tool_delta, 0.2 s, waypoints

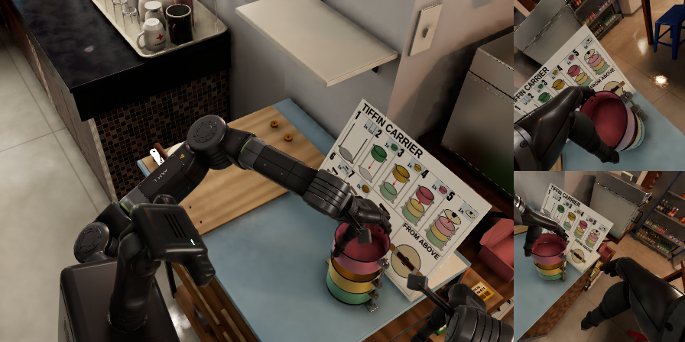R 321 832 433, -22 96 20, 66 0 75, 96, tips 15 -12 123, 21 106 124, 4 106 125, -13 107 122, -28 104 102. L 236 912 651, 0 100 -3, -89 -1 -46, 96, tips 16 17 121, 21 -113 120, 4 -111 124, -12 -107 122, -28 -103 103. Base. Camera 1088, 1 73 69, 100 -1 0

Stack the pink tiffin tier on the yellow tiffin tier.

R500500500500500500500 L501499500500500500500t495481503i497522506m503521502r501508502l500500499 B500500500
